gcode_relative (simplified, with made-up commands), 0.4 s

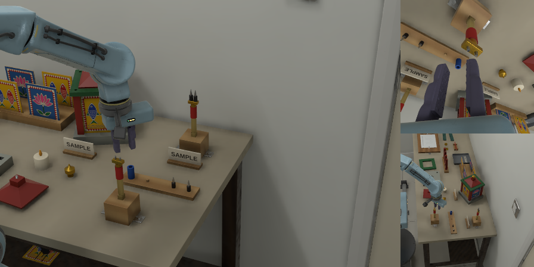R 401 -146 183, 0 -1 -100, -72 70 0, 23. Camera -615 -755 917, 79 33 -52, 37 -93 -1

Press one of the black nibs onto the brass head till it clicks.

G91 G1 X16.1 Y-12.0 Z3.5 A-3.9 B4.1 C26.4 S23.0
